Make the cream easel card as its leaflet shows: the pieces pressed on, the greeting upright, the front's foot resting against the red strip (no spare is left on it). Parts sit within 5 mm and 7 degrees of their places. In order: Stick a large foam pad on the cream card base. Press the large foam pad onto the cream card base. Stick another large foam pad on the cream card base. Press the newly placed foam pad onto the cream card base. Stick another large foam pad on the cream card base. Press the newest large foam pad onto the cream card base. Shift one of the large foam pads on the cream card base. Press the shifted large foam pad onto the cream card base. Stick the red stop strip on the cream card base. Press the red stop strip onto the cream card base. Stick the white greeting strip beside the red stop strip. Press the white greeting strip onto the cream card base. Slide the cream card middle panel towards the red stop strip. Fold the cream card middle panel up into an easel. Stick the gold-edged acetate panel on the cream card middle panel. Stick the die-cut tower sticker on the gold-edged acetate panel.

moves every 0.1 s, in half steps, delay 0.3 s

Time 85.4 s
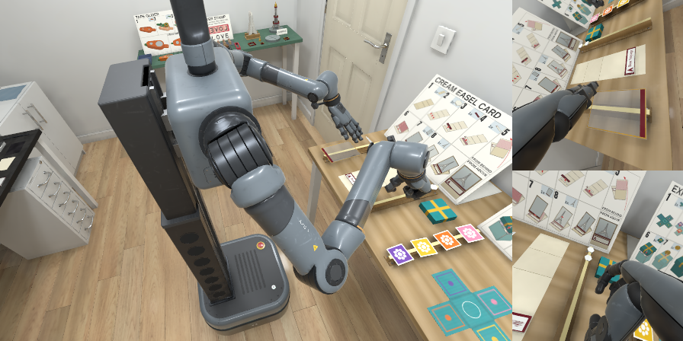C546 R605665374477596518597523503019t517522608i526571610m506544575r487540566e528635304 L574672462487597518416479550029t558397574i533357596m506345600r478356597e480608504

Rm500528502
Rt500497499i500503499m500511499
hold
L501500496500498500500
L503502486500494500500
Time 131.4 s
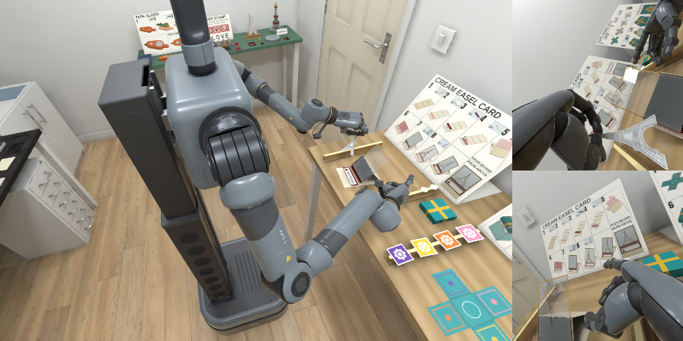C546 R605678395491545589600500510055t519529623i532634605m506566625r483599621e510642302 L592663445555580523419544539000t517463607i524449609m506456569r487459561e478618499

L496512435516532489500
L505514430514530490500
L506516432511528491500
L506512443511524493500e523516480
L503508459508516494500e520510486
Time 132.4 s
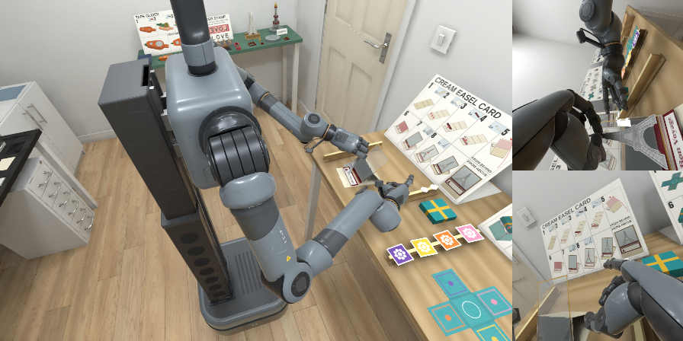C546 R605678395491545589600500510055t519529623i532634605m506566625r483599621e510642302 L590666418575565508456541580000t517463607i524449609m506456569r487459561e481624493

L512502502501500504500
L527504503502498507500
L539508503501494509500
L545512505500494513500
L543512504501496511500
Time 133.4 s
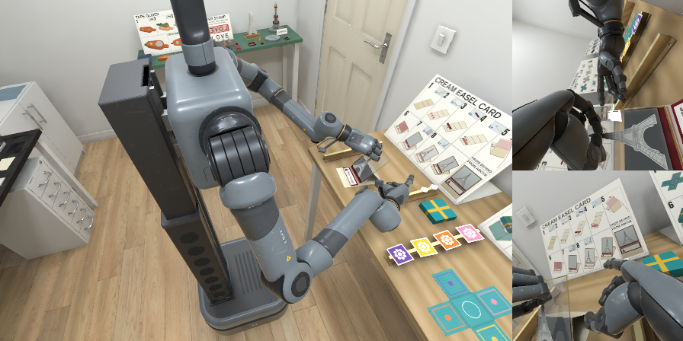C546 R605678395491545589600500510055t519529623i532634605m506566625r483599621e510642302 L602670420568572512450535579000t517463607i524449609m506456569r487459561e494619491

hold
R497498503501504498500 L500502500
R493496508503508497500
R487494515506514496500 L499502502
R485490520507518492500
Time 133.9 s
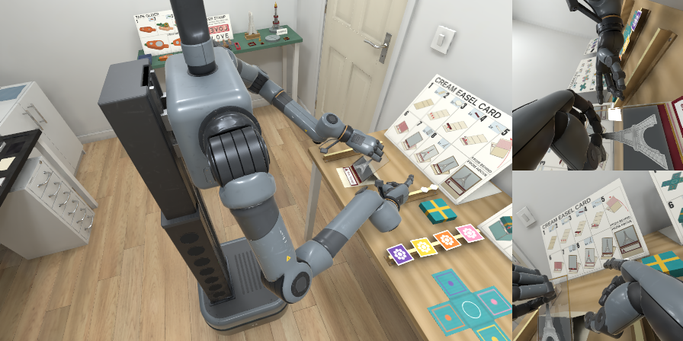C546 R605678395492545589600500509055t519529623i532634605m506566625r483599621e510642302 L603671420568572512450535579000t517463607i524449609m506456569r487459561e495620490

R481490525507522492500
R482492530506522494500
R486496542506516496500
R490498554
R494500557
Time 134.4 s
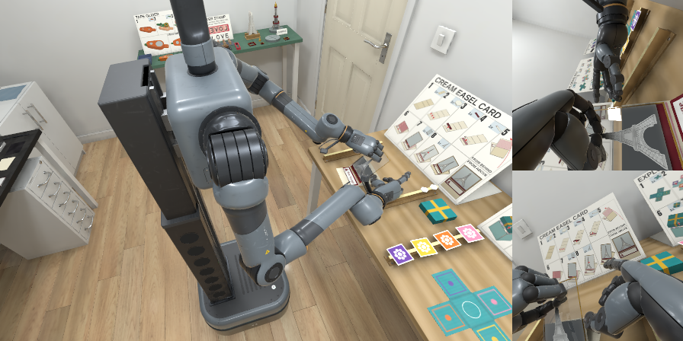C546 R602676400508541591600495494055t519529623i532634605m506566625r483599621e497649314 L603672420568572512450535579000t517463607i524449609m506456569r487459561e495621490

R496502549
R497502539
R496504530
R496508518
R497512508
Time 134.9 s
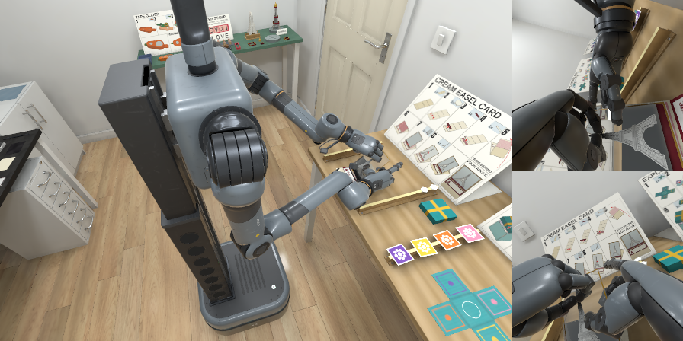C546 R600675413513539591599493489055t519529623i532634605m506566625r483599621e490652332 L603672420568572512450535579000t517463607i524449609m506456569r487459561e495621490

R500512500
R500510500
R500508500
R500508500
R500506500
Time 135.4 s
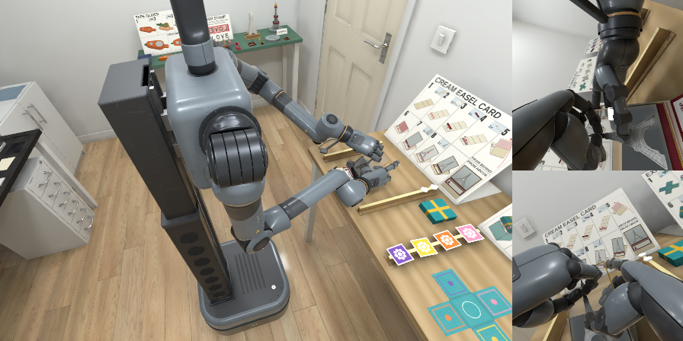C546 R599678417513539591599493489055t519529623i532634605m506566625r483599621e490651336 L603672420568572512450535579000t517463607i524449609m506456569r487459561e495621490

R500504500
hold
Rt500500499
hold
hold
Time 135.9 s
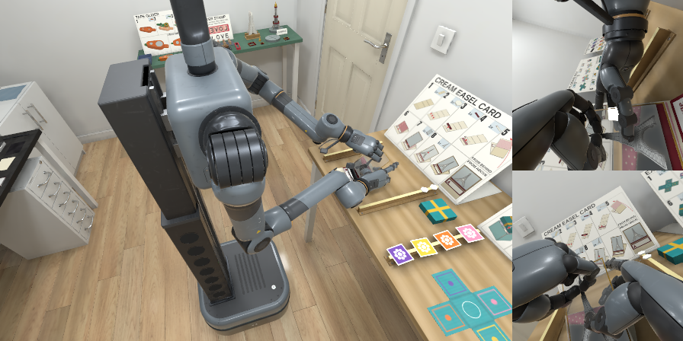C546 R599680417513539591599493489055t519529623i532634605m506566625r483599621e490652335 L603672420568572512450535579000t518463607i524449609m506456569r487459561e495621490

R500502500
hold
R500502500
Rt500501500
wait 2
R500502500m500501499
hold
R500502500
Rm500500501
hold
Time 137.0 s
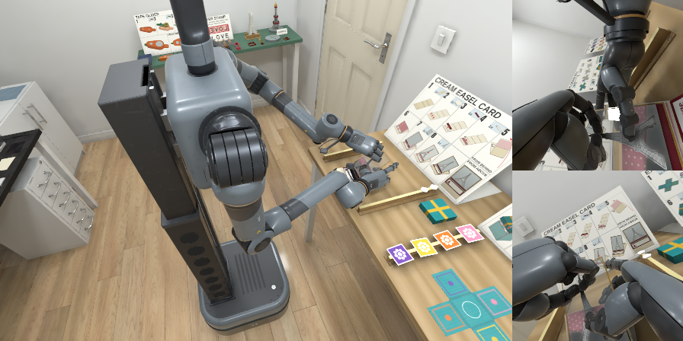C546 R599680417513539591599493489055t520529622i532634605m506567625r483599621e491652335 L603672420568572512450535579000t518463607i524449609m506456569r487459561e495621490

Rm500498501
Rm500497500
R500502500m500496500
R500504500
Rm500497499
Rm500498498
Rm500500498
Rm500501498
Rm500501499
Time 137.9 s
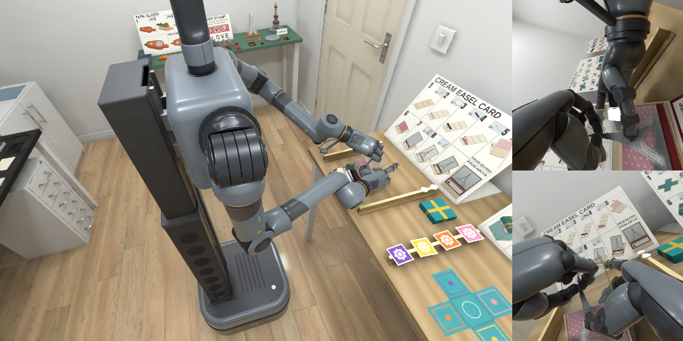C546 R599680417513539591599493489055t520529622i532634605m506566625r483599621e491652335 L603672420569572512450535579000t518463607i524449609m506456569r487459561e495621490

R500504500
Rm500499501
R500504500m500497501
Rm500496501
hold
Rt499501499m500496500
Rm500496499 Lt500498499
Lt500501500i500498500m500500501r500501501
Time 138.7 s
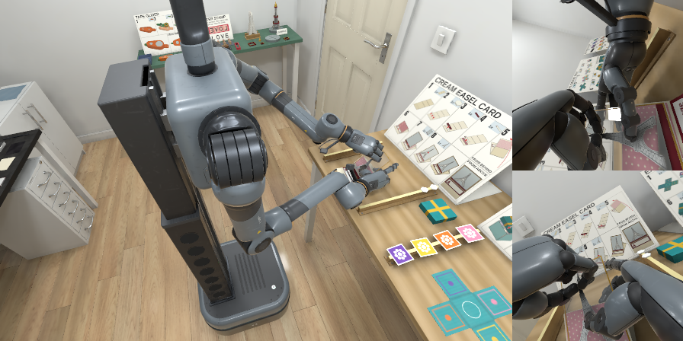C546 R599681417513539591599493489056t520529622i532634605m506567625r483599621e491652335 L603672420569572512450535579000t517463607i524449609m506456569r487459561e495621490

Rm500497498 Lt500506501i501491500m500500504r500501503
Rm500498498 Lt500509500i501487500m500500505r500501505
Rm500500498 Lt500509501m500500505
Lt500505500
Rt499501500 Lm500500501
Rm500498500
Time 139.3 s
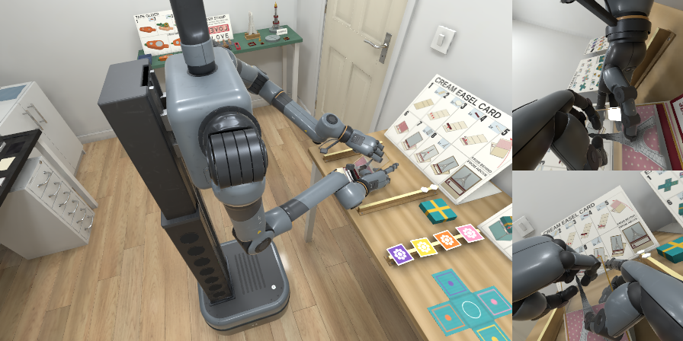C546 R599681417513539591599493489056t520528622i532634605m506567624r483599621e491652335 L603672420569572512450535579004t517468607i525439608m506456573r487460565e495621490

Rm500497501 L500500500
Rm500496501 L494494500
Rm500496501 L483488501
Rm500496500 L471478505
R500502500 L463470515
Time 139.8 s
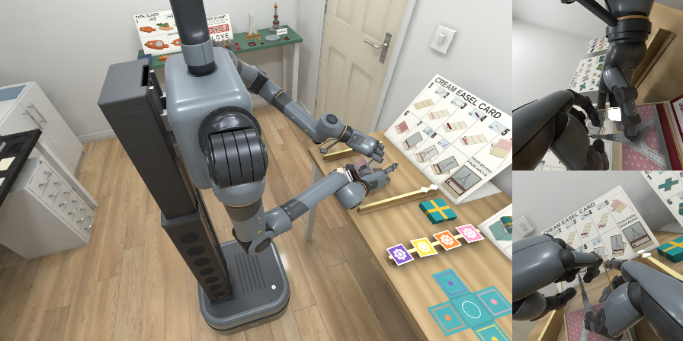C546 R599681417513539591599493489056t520528622i532634605m506567625r483599621e491652335 L603671420568572512450535579009t517472608i526436609m506456575r487460567e495621490

R497496501m500497498 L457466534
R498486499m500499498 L452466554
R499478489m500501499 L452468562
R503478473 L455470559
R506486451 L466478545
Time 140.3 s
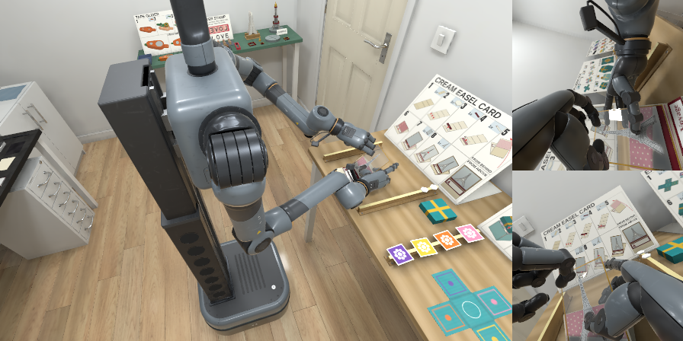C546 R599680417513539591599493489055t520528622i532634605m506565625r483599621e491652335 L594664425568572512450535579009t517472608i526436609m506456575r487460567e489615497

R509494436500498500500 L479484531
R513500430497492503500 L490492516
R517502438496486505500
R521504456494478506500
R520506471491476508500
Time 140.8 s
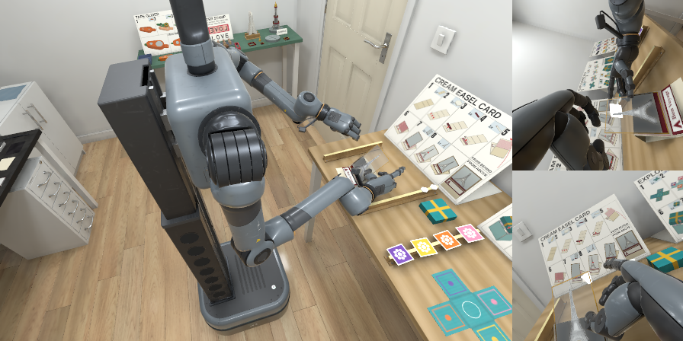C546 R600676406512539591599493490055t519529622i532634605m506567624r483599621e491651327 L584658438569572512450535579009t517472608i526436609m506456575r487460567e475607505

R517504480494480506500
R511502487496486505500
hold
R501500498497498501500
R500500500
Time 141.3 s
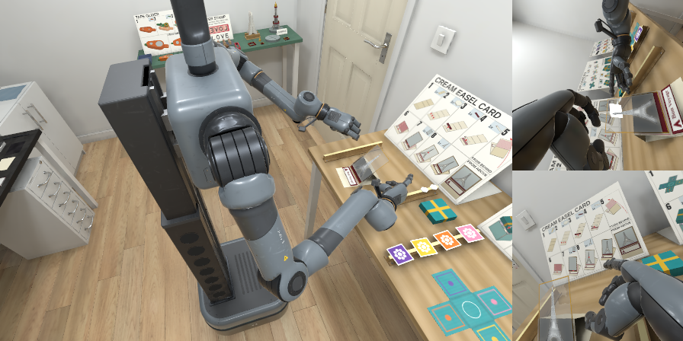C546 R604678396493544589600499508055t519529622i532634605m506567624r483599621e508643303 L585658438568572512450535579009t517472608i526436609m506456575r487460567e474607506

hold
Li500499501
Lt512494502i501490505m500500505r500500501
Lt534479501i503464509m500489531r500501515
Lt546460491i506440500m500446550r499474547
Lt538446476i506438487m500403529r494424547
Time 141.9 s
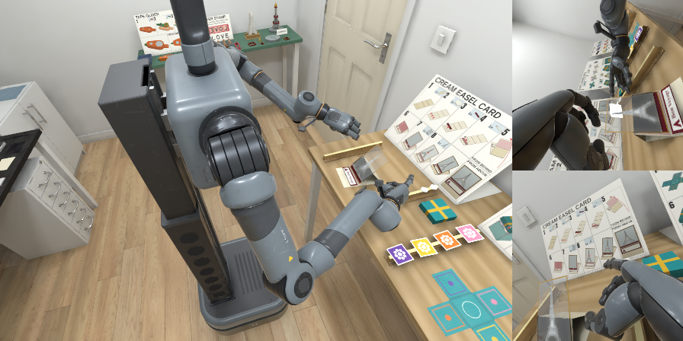C546 R605678396491546589600500510055t519529622i532634605m506567624r483599621e511641301 L584658438568572512450535579009t517472608i526436609m506456575r487460567e474607506

Lt509443465m500401496r492402519
Lt493459472i502483488r493421489
L500500500t489480486i501493493m500487491
Lt495498500i499506506m500504503r499489490
Lt497515510i496537524m500542520r502517511
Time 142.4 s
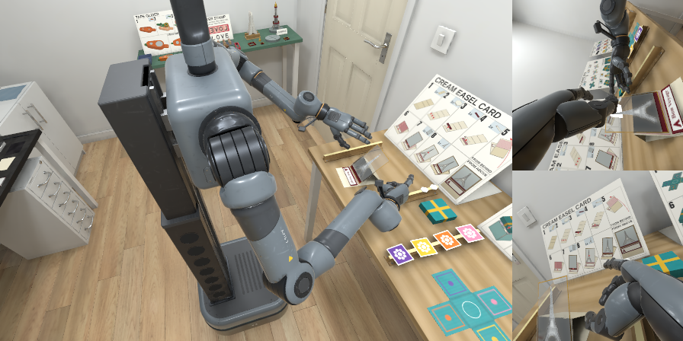C546 R605678396491546589600500510055t519529622i532634605m506567624r483599621e511641301 L584658438568572512450535579034t571419589i532367605m506370619r482396620e474607506

Lt489529513i492571527m500585502r507569514
Lt477541508i492578516m500594469r508596482
Lt469542499i494559501m500564451r506578456
Lt476530494r502535452
Lt486516495
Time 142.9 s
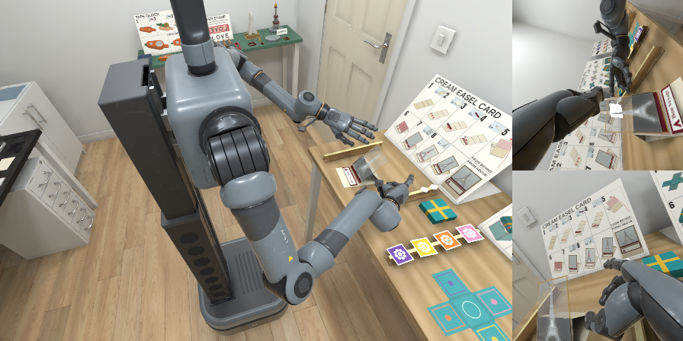C546 R605678396491546589600500510055t519529622i532634605m506567624r483599621e511641301 L584658438568572512450535579001t557411584i529394623m506393625r481383615e474607506

Lt490507493m500500496
Lt491505496i500496502r500500497
L497506495497496501500t491503494m500500499e506498500
L496512488492492504500t491504496e506506496
L492520478487488506500t492504495
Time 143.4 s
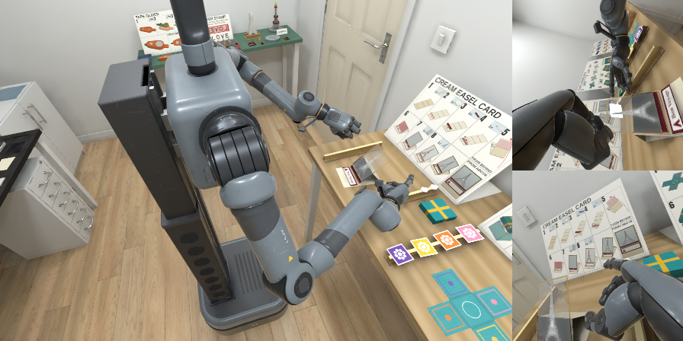C546 R605678396491546589600500510055t519529622i532634605m506567624r483599621e511641301 L584658438568572512450535579000t535452586i523460621m506456576r487460569e474607506

L489528471482484509500t492504496i501491504
L485534463480478510500t492504495
L484538461478476509500t493504496
L484540459477476511500i501489505
L486540461477474511500t493504496i501488505
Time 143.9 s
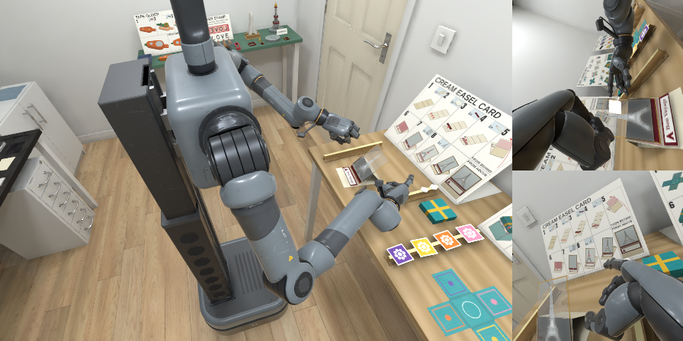C546 R605678396491546589600500510055t519529622i532634605m506567624r483599621e512641301 L583662434564576511441539571000t534456585i523464619m506456575r487460567e475611504

L486538461477476511500
L489538465478478509500i501488505e496546463
L498544474485484508500t494504496i501486506
L510548484490490505500t494504495
L519546494i501485506
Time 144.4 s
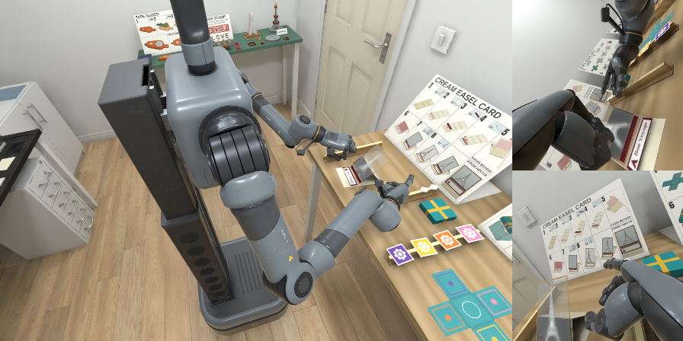C546 R605678396491546589600500510055t519529622i532634605m506567624r483599621e512641301 L578673423554584507424545546000t534457585i523465618m506456575r487460567e474625494

L521540501t495504496i501485506
L516530501t495504495
L512520502500500500500t496503497i501492503
L506510502i501493502
Lt499503498i501493502
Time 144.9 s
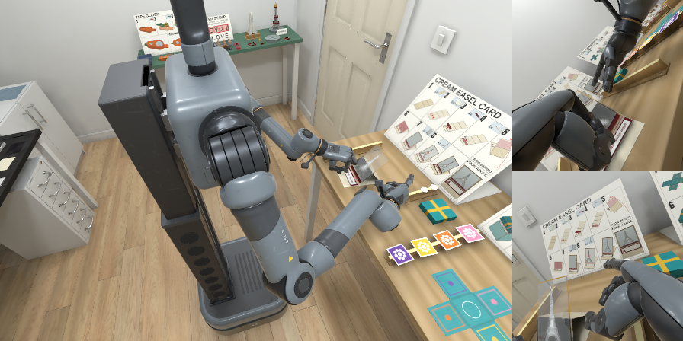C546 R605678396491546589600500510055t519529622i532634605m506567624r483599621e511641301 L581685419550587504418545535000t533459583i523458622m506456575r487460567e475633486

Lt499501498i500496501
Lt498500498i500498501
hold
L502502501t497499498i500499500
L503504503
L503506503t498498498i500501500
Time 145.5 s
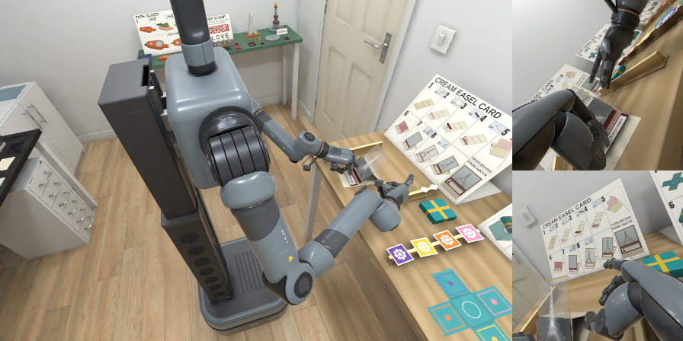C546 R605678396491546589600500510055t519529622i532634605m506567624r483599621e511641301 L583688419550587504418545535000t528459582i524452624m506456575r487460567e475635484

L501508503t498498499i500502500
L500506500
L500504500t499499499i500501500
hold
Lt500499499
